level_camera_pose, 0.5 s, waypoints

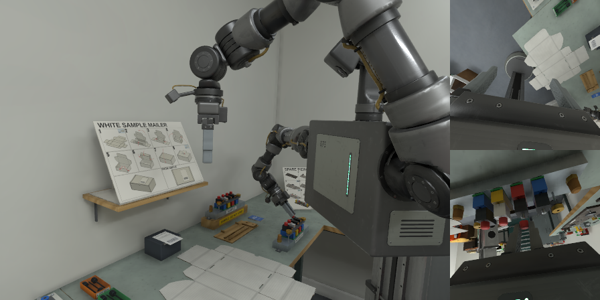R 364 483 1314, 58 71 -41, 58 0 82, 17. L -41 87 629, 0 100 0, -8 0 100, 110. Camera 605, 0 12 99, 100 -3 0
R591621579558571459558500582017 L490522407500600500492500600110

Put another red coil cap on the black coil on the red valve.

R591624579557571459558500582008
